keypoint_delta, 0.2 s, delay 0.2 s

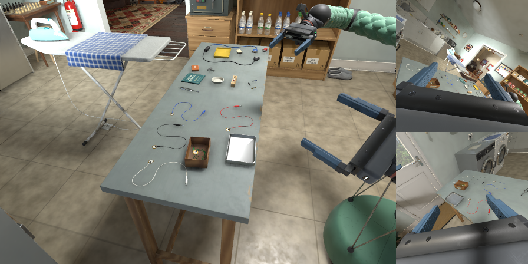R 322 364 921, -74 38 -55, -57 6 82, 110. L 239 294 368, -69 -13 72, 68 -46 57, 110. Camera 1447, -3 65 76, 100 4 0

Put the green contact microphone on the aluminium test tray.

R500500500500500501500500501 L456506537573491508536488565
